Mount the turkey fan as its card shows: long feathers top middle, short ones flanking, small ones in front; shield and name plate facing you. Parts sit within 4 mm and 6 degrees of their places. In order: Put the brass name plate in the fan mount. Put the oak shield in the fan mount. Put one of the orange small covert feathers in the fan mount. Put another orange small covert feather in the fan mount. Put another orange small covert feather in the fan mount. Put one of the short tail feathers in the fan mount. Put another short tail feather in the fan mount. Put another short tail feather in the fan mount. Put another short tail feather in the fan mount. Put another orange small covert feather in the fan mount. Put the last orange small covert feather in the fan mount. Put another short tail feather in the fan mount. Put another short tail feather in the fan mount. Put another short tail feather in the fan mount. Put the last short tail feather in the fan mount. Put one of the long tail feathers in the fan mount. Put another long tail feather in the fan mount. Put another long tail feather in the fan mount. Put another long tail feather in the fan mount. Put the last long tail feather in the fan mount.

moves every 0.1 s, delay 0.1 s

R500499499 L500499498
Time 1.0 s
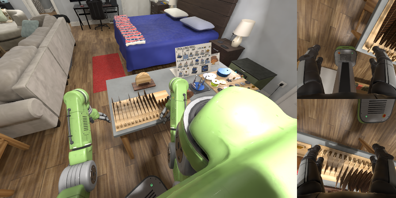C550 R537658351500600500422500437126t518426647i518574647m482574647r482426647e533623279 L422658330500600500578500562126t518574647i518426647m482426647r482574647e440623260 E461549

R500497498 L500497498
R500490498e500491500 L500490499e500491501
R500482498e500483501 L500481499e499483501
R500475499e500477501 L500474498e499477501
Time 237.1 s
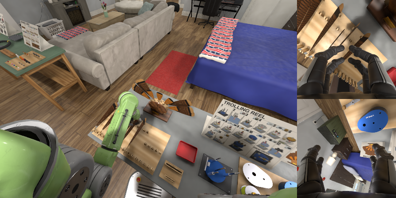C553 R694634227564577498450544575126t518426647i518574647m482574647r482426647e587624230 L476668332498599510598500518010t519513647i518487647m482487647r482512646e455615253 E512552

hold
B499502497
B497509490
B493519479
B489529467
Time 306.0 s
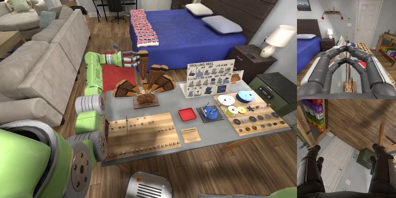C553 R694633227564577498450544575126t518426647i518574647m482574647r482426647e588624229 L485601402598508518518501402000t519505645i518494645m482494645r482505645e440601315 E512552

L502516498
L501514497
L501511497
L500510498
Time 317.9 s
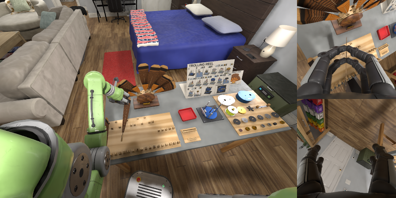C553 R694634227564577498450544575126t518426647i518574647m482574647r482426647e587624230 L465638354535589529593472474000t519505645i518494646m482494645r482505645e453613265 E512552

L504469505512510491500
L504470506512510491500
L504472505512511491500
L504473505513511491500
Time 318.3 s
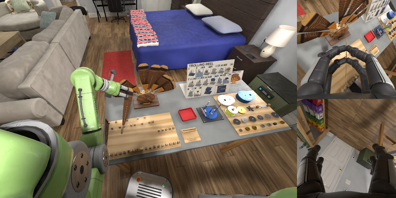C553 R694634227564577498450544575126t518426647i518574647m482574647r482426647e587624230 L468625356551577538583468455000t519505645i518494646m482494645r482505645e451613267 E512552

L505472503513510491500
L506472502513510491500
L506472500514510491500
L506473499514510491500
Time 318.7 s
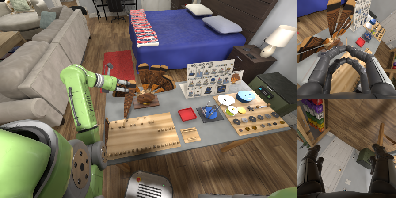C553 R694634227564577498450544575126t518426647i518574647m482574647r482426647e587624230 L471612358566563542571469437000t519505645i518494646m482494645r482505645e450612268 E512552

L505474501513510491500
L504477504513510491500
L503479507513510490500
L502480509512511490500t500470478
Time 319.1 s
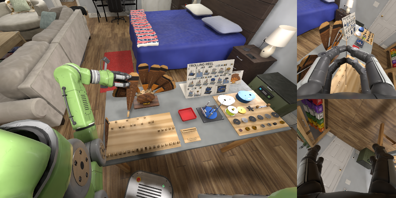C553 R694634227564577498450544575126t518426647i518574647m482574647r482426647e587624230 L475601359579545542556475421000t519505645i518494646m482494645r482505645e448612271 E512552

L502481510512511491500
L502481510512511491500
L502482510512511491500
L501482510512510491500
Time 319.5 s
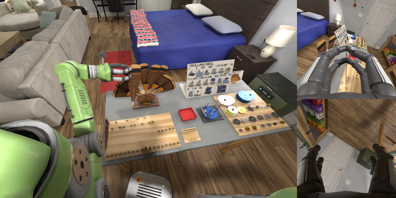C553 R694634227564577498450544575126t518426647i518574647m482574647r482426647e588624230 L476592363590527534539483410000t519505645i518494646m482494645r482505645e444611278 E512552

L501484510511509491500
L501486509509508492500
L501489507507507494500
L500491505506505496500
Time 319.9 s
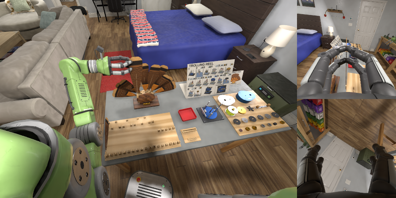C553 R694633227564577498450544575126t518426647i518574647m482574647r482426647e588624230 L478585368597510524524494403000t519505645i518494646m482494645r482505645e442610287 E512552

L500493503505504496500
L500495502504503497500
L499497501
hold
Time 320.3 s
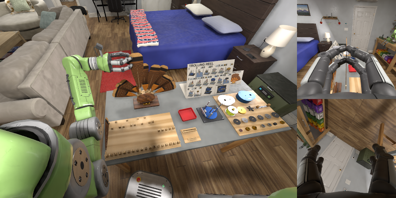C553 R694633227564577498450544575126t518426647i518574647m482574647r482426647e588624230 L478582370598503517517500402000t519505645i518494646m482494645r482505645e440608291 E512552

hold
hold
L495501507501500498500
L490503516503500497500
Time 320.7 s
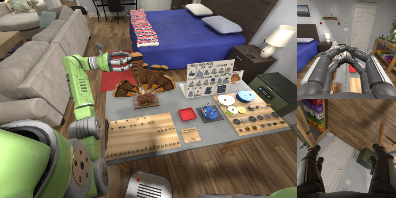C553 R694633227564577498450544575126t518426647i518574647m482574647r482426647e588624230 L478582370598503517517501402000t519505645i518494646m482494645r482505645e440608292 E512552

L485505525504500496500
L481508531505499495500
L478513534505499495500
L478519532504499495500
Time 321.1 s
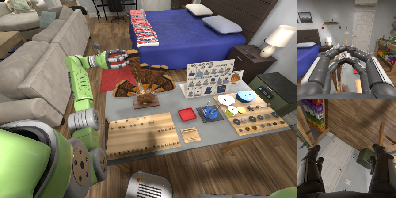C553 R694634227564577498450544575126t518426647i518574647m482574647r482426647e588624230 L471584382598496517517506402000t519505645i518494646m482494645r482505645e437606300 E512552

L481525526502499496500
L485529518501499497500t499470479i500544463m500542464r500458465
L491529510499499497500
L497527505497500497500
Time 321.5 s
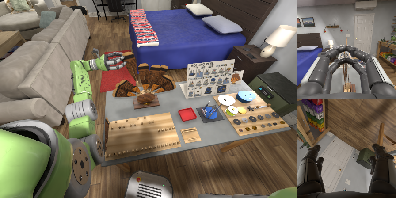C553 R694633227564577498450544575126t518426647i518574647m482574647r482426647e588624229 L464595392598489517518507402000t519505645i518494646m482494645r482505645e432603309 E512552

L503524503497500498500
L508519503498500499500
L512515502498499499500
L512510502498499499500
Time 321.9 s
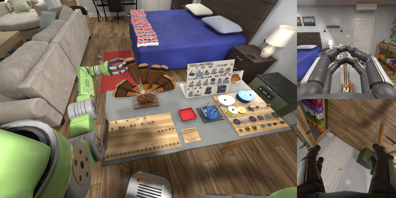C553 R694633227564577498450544575126t518426647i518574647m482574647r482426647e588624230 L466605394598487517517503402000t518505645i518494646m482494645r482505645e432605311 E512552

L510508501498500499500
L507508500499500499500
L504509499
L502509499
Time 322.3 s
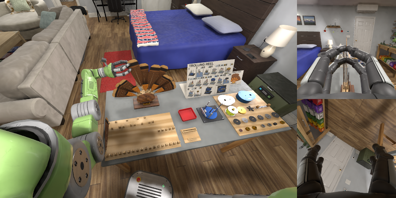C553 R694633227564577498450544575126t518426647i518574647m482574647r482426647e587624230 L470609395597485518518501402000t518505645i518494646m482494645r482505645e434607312 E512552

L500507499
L499505499
L499503499
hold
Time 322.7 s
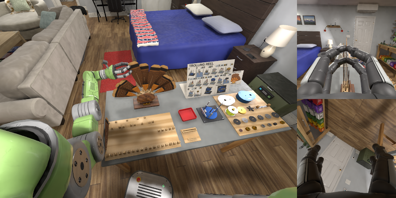C553 R694633227564577498450544575126t518426647i518574647m482574647r482426647e588624230 L471612395597485518518501402000t518505645i518494646m482494645r482505645e434608312 E512552

hold
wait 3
L500499498
hold
hold
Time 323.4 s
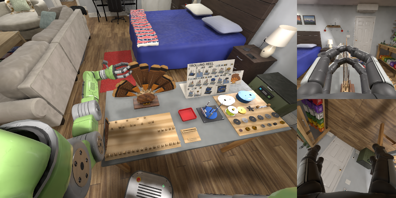C553 R694633227564577498450544575126t518426647i518574647m482574647r482426647e588624230 L471612395597485518518501402000t518505645i518494646m482494645r482505645e434608312 E512552

hold
L500501500
L500502500
L500503500
L500503499
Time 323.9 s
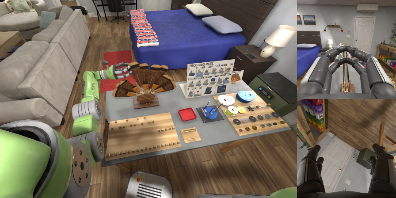C553 R694633227564577498450544575126t518426647i518574647m482574647r482426647e588624230 L471613395597485518518501402000t518505645i518494646m482494645r482505645e434608312 E512552

L500505499
L501507499
L501505499
hold
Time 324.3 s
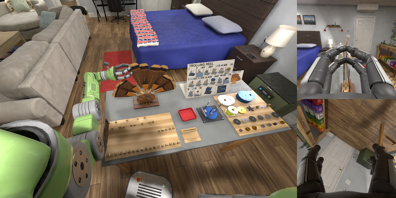C553 R694633227564577498450544575126t518426647i518574647m482574647r482426647e588624230 L471615395597485518518501402000t518505645i518494646m482494645r482505645e434609313 E512552

hold
hold
L500504499i500544462
L501508499
L502510499m500542463
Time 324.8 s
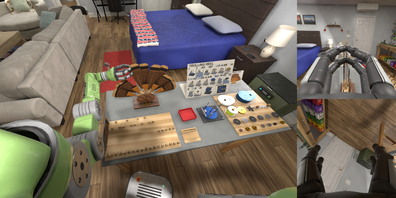C553 R694633227564577498450544575126t518426647i518574647m482574647r482426647e588624230 L472616395597485518518501402000t518505645i518494646m482494645r482505645e434609313 E512552

L501509499
L501508499
L501506499t501471480
L501504499500500501500
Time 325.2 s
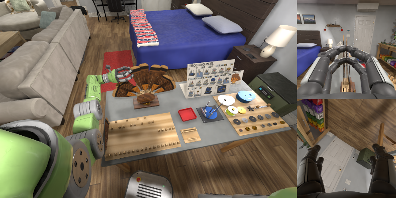C553 R694633227564577498450544575126t518426647i518574647m482574647r482426647e588624230 L472621396597485518518501402000t518505645i518494645m482494645r482505645e434610313 E512552

hold
hold
hold
L500501499t499477486i500536474m500534475r500465476
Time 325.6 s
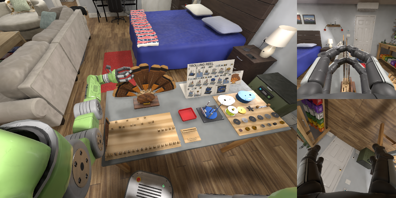C553 R694633227564577498450544575126t518426647i518574647m482574647r482426647e588624230 L473621396597485518518501402000t519505645i518494645m482495645r482505645e435609315 E512552

L500499498t500492496i500514494m500513494r500487494
L499499498t500501500i500500501m500500501r500500501
L497500498t500501500i500499500m500499500r500501500
L491501497t500501499i500499499m500499499r500501499
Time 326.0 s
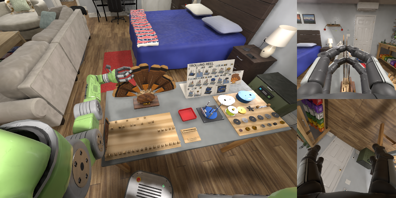C553 R694633227564577498450544575126t518426647i518574647m482574647r482426647e588624230 L472620396597486518518501402000t519506646i518493646m482493646r482507646e434610313 E512552

L484503496t500501499i500498499m500499499r500501499
L475504495t500503499i500497499m500497499r500503499
L468503494
L467501493497499501500t500503500i500497500r500503500
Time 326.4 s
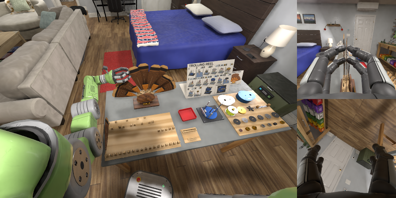C553 R694633227564577498450544575126t518426647i518574647m482574647r482426647e587624230 L466622395597486518518501402002t519509645i518490646m482491645r482509646e431609314 E512552

L470499494493498503500t500502501i500498501m500498501r500503501
L475502492490496505500t500502501i500498501m500498501e492508485
L478504490487494507500r500502501
L482508489485493509500t500501501
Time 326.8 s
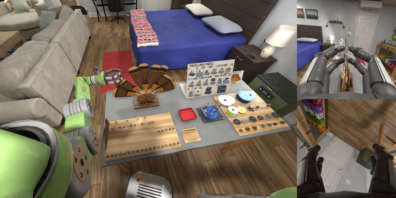C553 R694633227564576498450544575126t518426647i518574647m482574647r482426647e588624229 L454623392597492522521493403008t519512646i518487646m482488646r482512646e426608311 E512552

L485510489485493509500t500501501m500499501
L490513490485494509500
L493515490485494510500
L497516490485494510500
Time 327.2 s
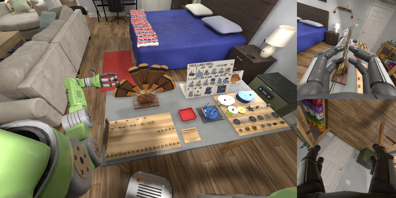C553 R694633227564577498450544575126t518426647i518574647m482574647r482426647e588624230 L447628389594510532533475409010t519513647i518487646m482487647r482513647e426613302 E512552

L499516490485493510500
L499514490485493510500
L498513490485493510500
L497514490485493510500
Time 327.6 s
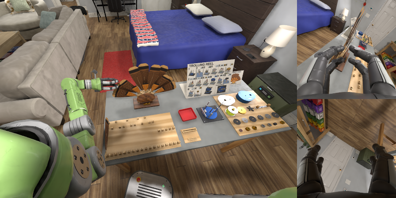C553 R694633227564577498450544575126t518426647i518574647m482574647r482426647e588624230 L446636385588532536547462420010t519513647i518487646m482487647r482513647e429615295 E512552

L497514491485494510500
L496513491485494510500
L494512491485493511500
L492512491485493511500
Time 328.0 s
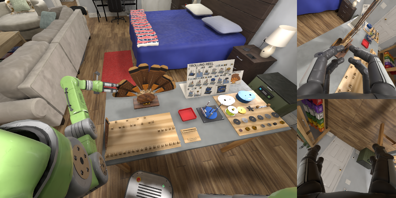C553 R694634227564577498450544575126t518426647i518574647m482574647r482426647e588624230 L444642381578552535560453435010t519513647i518487646m482487647r482513647e432615292 E512552

L492512492485493511500
L492512492485493510500
L491512491485493511500
L491513490486493511500
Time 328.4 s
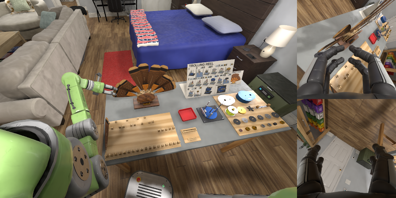C553 R694634227564577498450544575126t518426647i518574647m482574647r482426647e588624230 L441648378565571529574451454010t519513647i518487646m482487647r482513647e435613291 E512552

L491513488486493511500
L490512486485493511500
L490512484485493511500
L491512484486493511500
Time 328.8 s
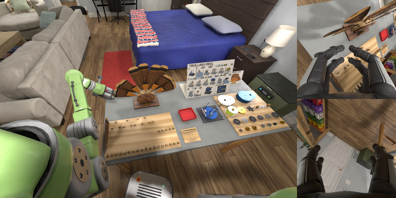C553 R694634227564577498450544575126t518426647i518574647m482574647r482426647e588624230 L436655373550585518585456472010t519513647i518487646m482487647r482513647e437611291 E512552

L490513484486493511500
L490512484485493511500
L490512483485494511500t500498500i500501500m500502500r500499500
L490512483485494511500t500496499i500505498m500506498r500495498
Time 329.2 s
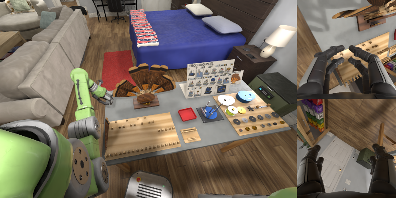C553 R694634227564577498450544575126t518426647i518574647m482574647r482426647e588624230 L432660366534594503594466490010t519513647i518487646m482487647r482513647e439609292 E512552

L490513483486493511500t500499500i500501500m500501500r500499500
L490514483486493512500
L490515483486493511500i500499501m500498501r500501501
L491515484487494510500
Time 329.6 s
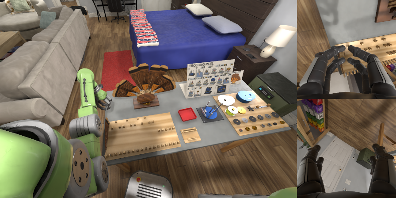C553 R694634227564577498450544575126t518426647i518574647m482574647r482426647e588624230 L427666358519597486598482506006t519511646i518489646m482489646r482511646e440607294 E512552

L492515485488495509500
L494516487491496507500
L495518487493497506500
L497519488496498504500
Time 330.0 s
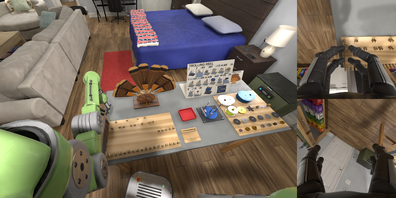C553 R694634227564577498450544575126t518426647i518574647m482574647r482426647e588624230 L424673352508595470599496516007t519512647i518489646m482488647r482511647e441607297 E512552

L500519491498499502500
L501516493500500500500
L500512495
L500507497
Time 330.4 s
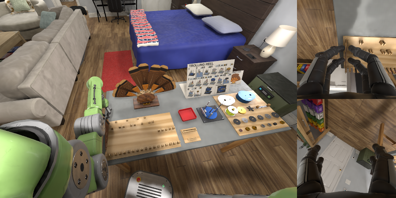C553 R694634227564577498450544575126t518426647i518574647m482574647r482426647e588624230 L423681348506594466598501518007t519512647i518489646m482488647r482511647e442611296 E512552

L500502499
hold
L499499499
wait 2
L498502498
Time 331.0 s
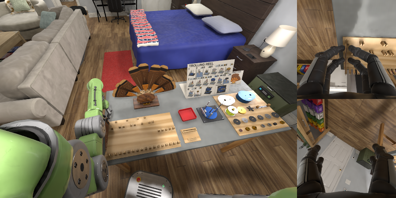C553 R694634227564577498450544575126t518426647i518574647m482574647r482426647e588624230 L424683347506594466598500517007t519512647i518489646m482488647r482511647e442612295 E512552

L498504497
L499507496
L500508495
L500507496
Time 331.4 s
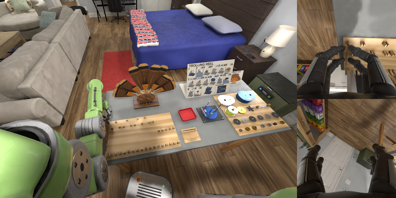C553 R694634227564577498450544575126t518426647i518574647m482574647r482426647e588624230 L423684346506594466598500517007t519512647i518489646m482488647r482511647e442613295 E512552

L501504498t500497500i500502500m500503500r500497500
L501502499t500495500i500505500m500505500r500495500
Lm500506500r500495500
Lt500495500i500505500m500506500r500495500
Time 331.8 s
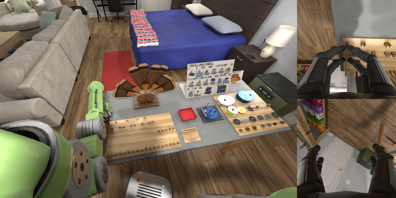C553 R694634227564577498450544575126t518426647i518574647m482574647r482426647e588624230 L424687346506594466598500517003t519509647i518490647m482490647r482509647e442614294 E512552

L499500499t500494497i500508496m500509496r500491496
Lt499481489i500527484m500527483r500473483
Lt499470479i500541468m500541466r500459467
Lt500468476i500543463m500544461r500456462
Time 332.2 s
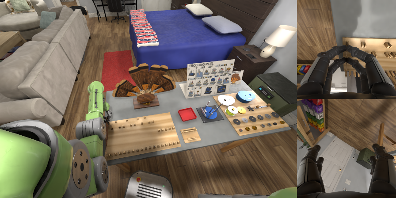C553 R694634227564577498450544575126t518426647i518574647m482574647r482426647e587624230 L424687346506594466598500517000t519506646i518494646m482494646r482506646e442615294 E512552

Lt500469477i500543464m500543463r500457464
L499494499i500542465
L499485499
L500477500501500499500
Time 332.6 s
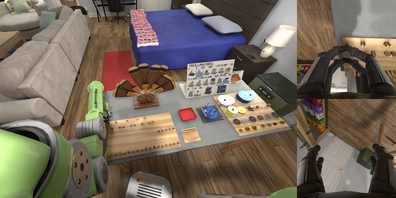C553 R694634227564577498450544575126t518426647i518574647m482574647r482426647e588624230 L424685345506594466599500517000t519505645i518494645m482494646r482505645e442614294 E512552

L501474500502501498500
L503472502504502497500
L506470504508504496500
L508470506511506494500
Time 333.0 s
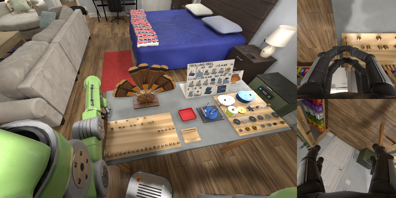C553 R694634227564577498450544575126t518426647i518574647m482574647r482426647e588624230 L425674347508596471599497515000t519505645i518494645m482494646r482505645e442609292 E512552

L510470507513508492500
L510470509514509491500
L510470509515509491500
L510470509515508491500
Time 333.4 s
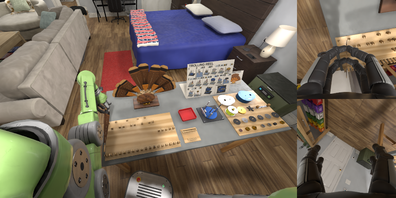C553 R694634227564577498450544575126t518426647i518574647m482574647r482426647e587624230 L429661351516598490599484501000t519505645i518494645m482494646r482505645e444606285 E512552

L510471509514508491500
L510471508514509491500
L510471508515509491500
L510470507515509491500
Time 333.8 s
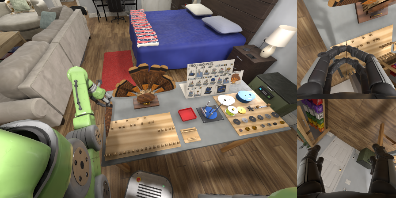C553 R694634227564577498450544575126t518426647i518574647m482574647r482426647e587624230 L435649356528596509595474484000t519505645i518494645m482494646r482505645e444604280 E512552

L510469507515509491500
L510468506515509491500
L511467505515509491500
L512467504515509492500
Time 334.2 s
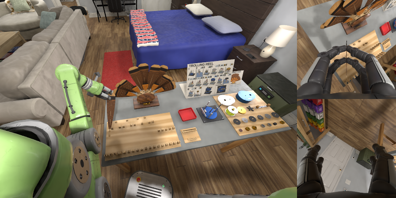C553 R694634227564577498450544575126t518426647i518574647m482574647r482426647e588624230 L440635359542588525588468465000t519505645i518494645m482494646r482505645e443606278 E512552

L512467503515509492500
L511467503514510491500
L509467503514511491500
L508467503514511491500
